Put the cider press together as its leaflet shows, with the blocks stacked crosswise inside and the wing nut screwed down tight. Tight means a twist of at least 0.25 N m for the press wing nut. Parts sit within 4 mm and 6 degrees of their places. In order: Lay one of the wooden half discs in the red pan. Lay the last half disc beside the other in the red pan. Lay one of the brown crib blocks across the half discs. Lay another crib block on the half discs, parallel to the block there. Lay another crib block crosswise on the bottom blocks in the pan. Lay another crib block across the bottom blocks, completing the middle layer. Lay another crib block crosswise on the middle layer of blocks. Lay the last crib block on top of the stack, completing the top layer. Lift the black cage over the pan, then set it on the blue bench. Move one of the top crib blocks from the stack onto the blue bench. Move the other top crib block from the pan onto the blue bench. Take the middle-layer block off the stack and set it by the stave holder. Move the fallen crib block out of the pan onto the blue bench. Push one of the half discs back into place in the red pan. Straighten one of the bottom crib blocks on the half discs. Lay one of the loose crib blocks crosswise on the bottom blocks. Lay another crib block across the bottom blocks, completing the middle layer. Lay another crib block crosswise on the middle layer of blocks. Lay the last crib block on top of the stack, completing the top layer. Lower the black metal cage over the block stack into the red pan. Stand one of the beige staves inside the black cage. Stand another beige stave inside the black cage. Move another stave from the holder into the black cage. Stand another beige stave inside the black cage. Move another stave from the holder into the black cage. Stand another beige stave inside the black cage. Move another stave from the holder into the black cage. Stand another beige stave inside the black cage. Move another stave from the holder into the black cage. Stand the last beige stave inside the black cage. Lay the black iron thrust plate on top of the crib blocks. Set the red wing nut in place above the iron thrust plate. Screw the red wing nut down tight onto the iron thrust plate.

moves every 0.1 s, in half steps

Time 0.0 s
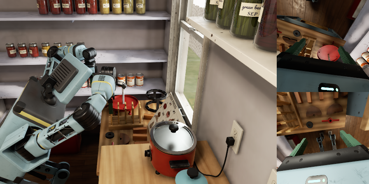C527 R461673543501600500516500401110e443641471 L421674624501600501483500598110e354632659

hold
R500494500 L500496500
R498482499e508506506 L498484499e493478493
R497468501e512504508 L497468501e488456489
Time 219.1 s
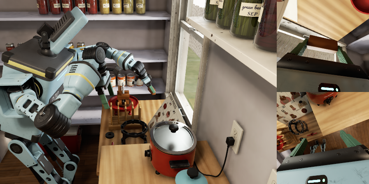C527 R468627481526597498491500400110e425615424 L524695646548586515470500595093e432627675

L403500534499516502500
L401502535500516500500
L401504535500516500500
L401502535500516500500
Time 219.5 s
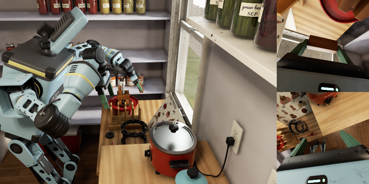C527 R469627481526597498491500400110e425615424 L505695652549586510480500598093e411627687

L403502536500516500500
L411506530499512502500
L427514521499508502500
L449514512500506500500
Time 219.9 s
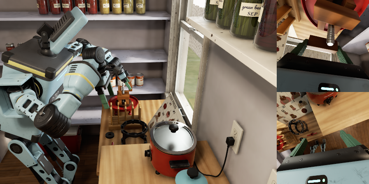C527 R468627481526597498491500400110e425615424 L484696660550587504491500600093e391626693

L471510505500504500500
L489504502
L495502502
hold
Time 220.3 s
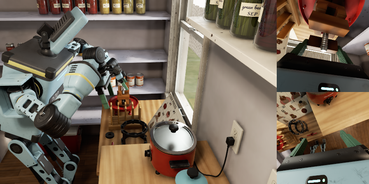C527 R468627481526597498491500400110e425615424 L480697661550587503493500600093e387625693

hold
hold
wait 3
L502500501
hold
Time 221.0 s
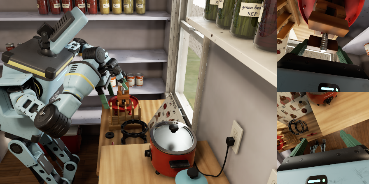C527 R468627481526597498491500400110e425615424 L480698661550587503493500600093e387625693

hold
hold
L494510498501500504500
L491522497501500509500
L492528497
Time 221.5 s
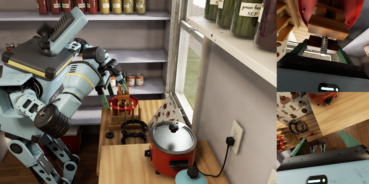C527 R468627481526597498491500400110e425615424 L479700661547588504493500600093e388625693

L496528499501500503500
L500522500
L500514500
L499508502
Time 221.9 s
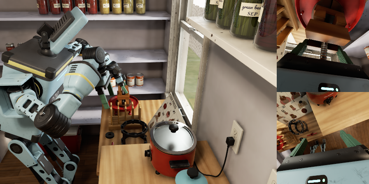C527 R468627481526597498491500400110e425615424 L479704660547588504493499600093e390626693

L499508502
hold
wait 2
L499510504
L497512503
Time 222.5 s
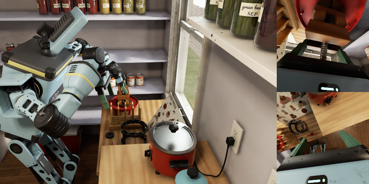C527 R468627481526597498491500400110e425615424 L479704661547588504493499600093e390626693

L494512504501498504500
L492512504
hold
L494512504501498504510
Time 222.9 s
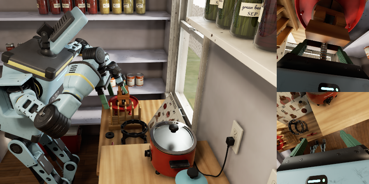C527 R468627481526597498491500400110e425615424 L478705661547588504493499600093e390626693

L494510504501498504509
hold
L500500500499500502500
L501494498
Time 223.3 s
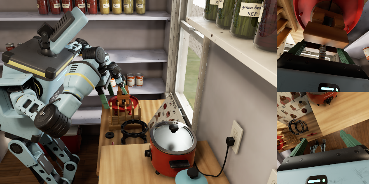C527 R469627481526597498491500400110e425615424 L478706661546589504492499600102e390626693

L501468498
L500444494499502502500
L509446467499508504500
L518464436500514506500
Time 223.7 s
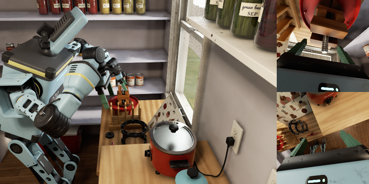C527 R468627481526597498491500400110e425615424 L478697658544590503495500600102e389625693

L527484412500518511500
L530496400500520513494e589502480
L532500397500522513500e593494475
L531500399500524511491
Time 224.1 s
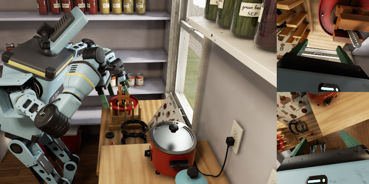C527 R469627481526597498491500400110e425615424 L484695638537593497509499600096e406625689

L527502399502522511500
L527502397502522511493
L525504397502522513500
L521506397502522513492
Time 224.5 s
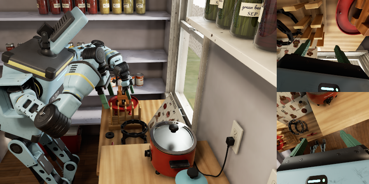C527 R468627481526597498491500400110e425615424 L489695616528596494526499597081e427626679

L513508396502524511500e580498435
L506510396503524510492e575498431
L500514396503524510500e570502427
L491520397504522512494
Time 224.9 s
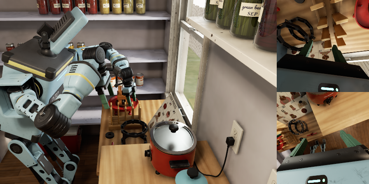C527 R468627481526597498491500400110e425615424 L491698594518598492543499590065e443626664

L484520399505522510500
L480524400505522510500
L478526399505522510500
L480526400507522511495
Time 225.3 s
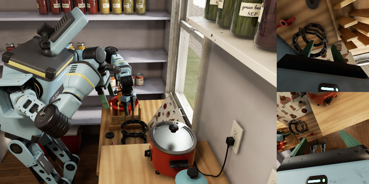C527 R468627481526597498491500400110e425615424 L486703572509599494557500582059e454629646

L479526402507522509500
L479524404506522508492
L480522411506520508500
L483520422506518506500e514508412
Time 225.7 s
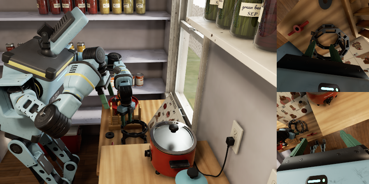C527 R468627481526597498491500400110e425615424 L481708551501600499569500572046e460633625

L487514445505514504500
L493506470
L497504490
hold
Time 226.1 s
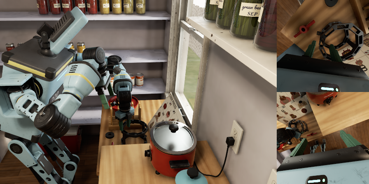C527 R468627481526597498491500400110e425615424 L479710543499600501574500568046e461634615

L500500500
hold
L501502498
L499520496
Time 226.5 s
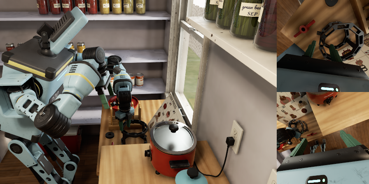C527 R468627481526597498491500400110e425615424 L480711543500600501574500568046e461634615

L498538493498502499500
L500546494
L501544498
L500532500
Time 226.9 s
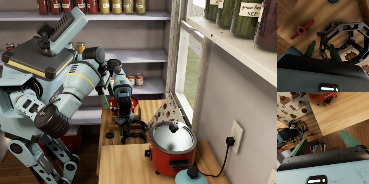C527 R469627481526597498491500400110e425615424 L479720542500600500574500567046e461639613

L499520502
L502510501
hold
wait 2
L498500499
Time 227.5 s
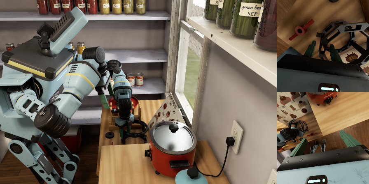C527 R468627481526597498491500400110e425615424 L479722542500600500574500567046e460641613

L498502499500498500464
hold
L500502500
hold
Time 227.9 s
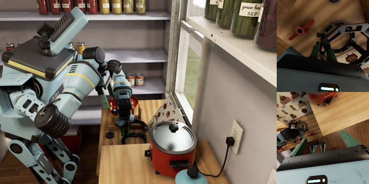C527 R468627481526597498491500400110e425615424 L479722542500600500574500568019e460641613

hold
hold
L500496500
L500468500
L500434500
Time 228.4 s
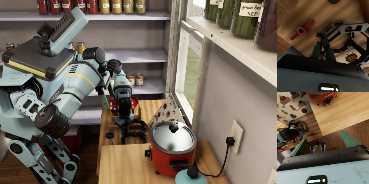C527 R469627481526597498491500400110e425615424 L479718542499600499574502568019e460640614

L503406499501494498500
L499392497501488498500
L499386497501484498500
L500388500501482498500
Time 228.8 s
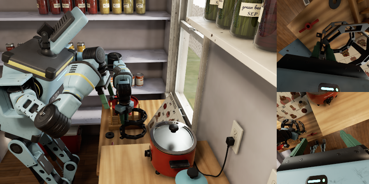C527 R469627481526597498491500400110e425615424 L479696542499600499567502575019e462629617

L500390500501482498500
L500390500503484499500
L500390506503482499500
L499394516501480498500e493436514
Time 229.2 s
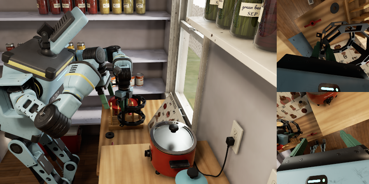C527 R469627481526597498491500400110e425615424 L479676542499600499557502582019e461617619

L496404541501478498500
L494420566503478499500
L492448588503480499500
L493472599503480499500
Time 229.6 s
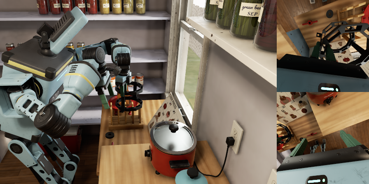C527 R469627481526597498491500400110e425615424 L478659558499600498541502591019e458608631

L493490606503480499500
L492494607503482499500
L492498609503484499500e454502590
L492498607504484501500e449500584
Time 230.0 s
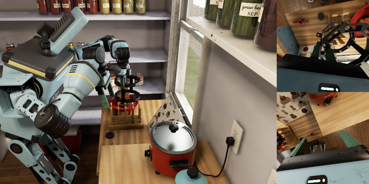C527 R469627481526597498491500400110e425615424 L477659581500600498528502596019e449609652

L490498607504482501500e445502578
L490496607504482499500e439506576
L490496607503482499500e438512569
L491498605502482501500e435512564
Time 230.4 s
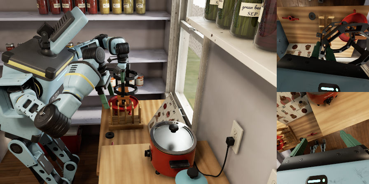C527 R469627481526597498491500400110e425615424 L475659604500600498515502599019e436611669

L492498607504482501500e433512559
L492496607504482499500e434512551
L491496605503482499500e430514548
L491500605502482501500e436514539
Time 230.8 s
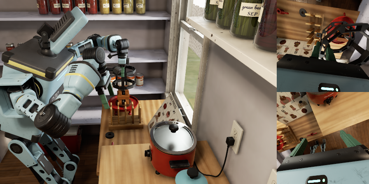C527 R469627481526597498491500400110e425615424 L474659627500600498501502600019e421615682

L494510597504484501500e439516534
L494526583504486499500e452516523
L496544549
L498552518
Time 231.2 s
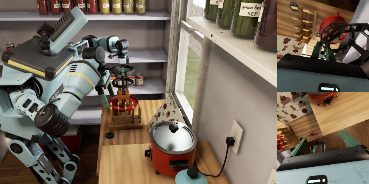C527 R468627481526597498491500400110e424615424 L473666642500600498493502600019e410618688

L499540502504498501500
L500518500
L500504500
hold
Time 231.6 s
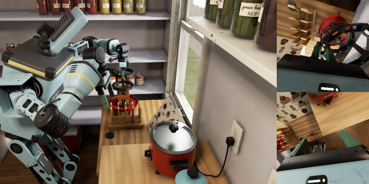C527 R469627481526597498491500400110e424615424 L473671642500600498492502600019e409620688

hold
L500496500506500500500
hold
hold
hold
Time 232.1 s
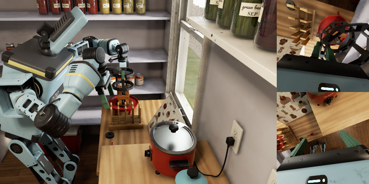C527 R469627481526597498491500400110e424615424 L473671642500600500492500600019e410620688

L500498500
L501502503504500501500
L503506503506500502500
L505508504506500502500
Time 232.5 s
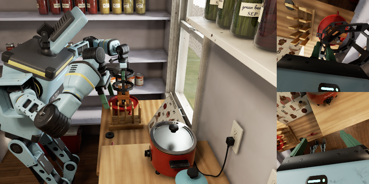C527 R469627481526597498491500400110e424615424 L474673642499600501492499600019e410620688

L503506503506500502500
L501506504
L499508502
L499508502
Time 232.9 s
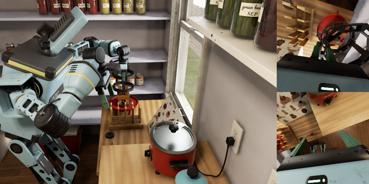C527 R469627481526597498491500400110e424615424 L474675643499600501492499600019e411621687

L500508500
L500508500
L500508500
L499506502
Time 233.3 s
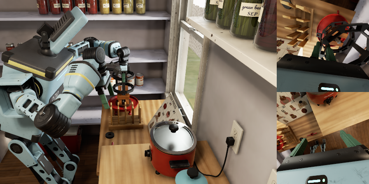C527 R469627481526597498491500400110e424615424 L474677643499600501493499600019e411621687

L499506502
L500508500
L500508500
L500508500504500499500
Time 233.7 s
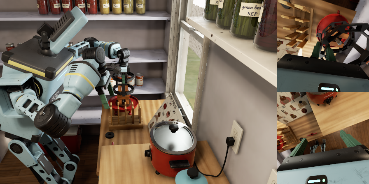C527 R469627481526597498491500400110e424615424 L474680643499600501493499600019e411622687

L499506502
L498506499
L498508499
L500508500
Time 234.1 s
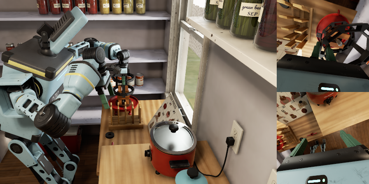C527 R469627481526597498491500400110e424615424 L474682643499600502493498600019e411622687

L499506502
L499502502
hold
L500496500
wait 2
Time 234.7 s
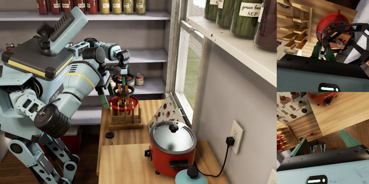C527 R469627481526597498491500400110e424615424 L474684643499600502493498600019e411623687

L498500499
L499506497
L497508497
L497506497
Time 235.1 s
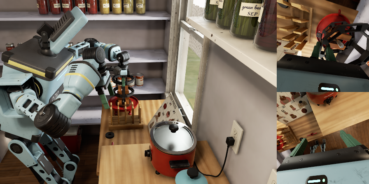C527 R469627481526597498491500400110e424615424 L474685642499600502493498600019e411623687

L497506497
L498508499
L500508500
L500508500
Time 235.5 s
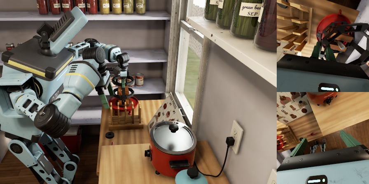C527 R469627481526597498491500400110e424615424 L473688642499600502493498600019e412624687

L500508500
L500508500
L500508500
L500508500
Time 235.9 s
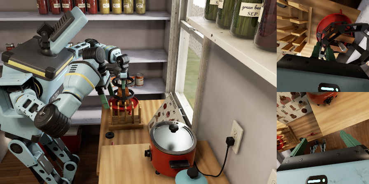C527 R469627481526597498491500400110e424615424 L474691642499600502493498600019e412624687

L499506502
L499506502
L500508500
L498508499
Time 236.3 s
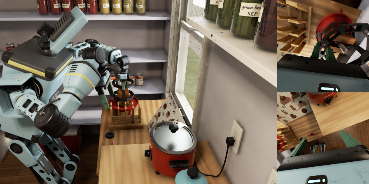C527 R469627481526597498491500400110e424615424 L474693642499600501493498600019e412625687

L500508500
L500508500
L500508500
L499506502
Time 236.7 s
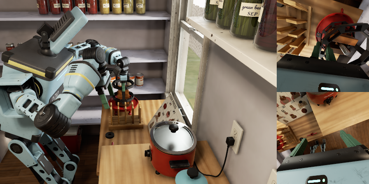C527 R469627481526597498491500400110e424615424 L473696642499600501493498600019e412626687

L499506502
L500508500e504494499
L498508499
L500506500
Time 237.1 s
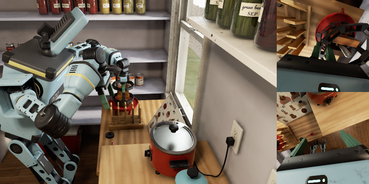C527 R469627481526597498491500400110e425615424 L473698642499600501493498600019e413625687

L500506500
L500508500
L499508502504500501500
L499508502
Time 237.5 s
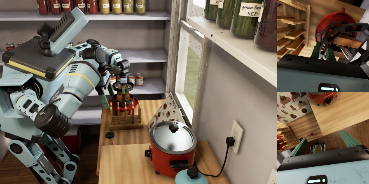C527 R469627481526597498491500400110e425615424 L473700642499600502493498600019e414626686

L498508499
L500504500
L500500500
hold
hold
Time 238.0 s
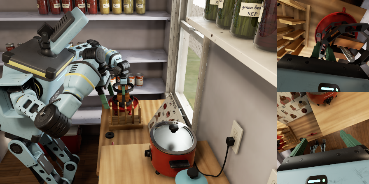C527 R469627481526597498491500400110e425615424 L473702642499600502493498600019e414626686

hold
L500498500
L499502502503500499500
L497504501
L497502501503502499500
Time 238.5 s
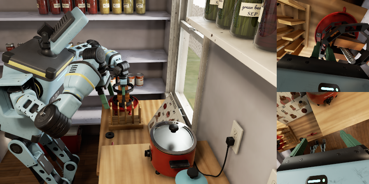C527 R469627481526597498491500400110e425615424 L473703642500600501493499600019e414627686

L500504500
L500506500
L500508500
L499506502
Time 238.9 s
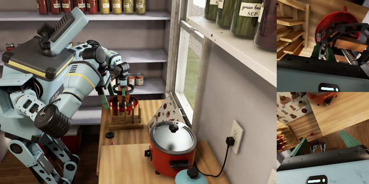C527 R469627481526597498491500400110e425615424 L473705642500600501494499600019e414627686

L499506502
L500506500
L500508500
L500508500
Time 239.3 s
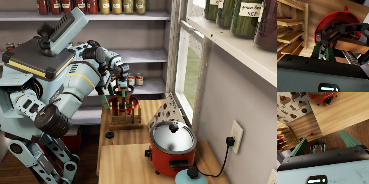C527 R469627481526597498491500400110e425615424 L473708642500600501494499600019e414628686

L500508500
L500506500
L499506502
L499506502
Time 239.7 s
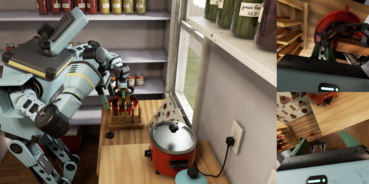C527 R469627481526597498491500400110e425615424 L473710642500600501494499600019e415628686

L500504500
L500496500
hold
hold
